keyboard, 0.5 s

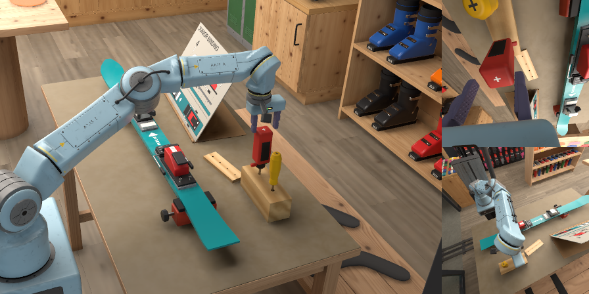R 139 833 1386, 0 100 0, -92 0 -39, 57. Base. Camera 1069, 3 55 84, 100 -5 0

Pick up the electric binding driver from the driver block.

> d4 f47 w2
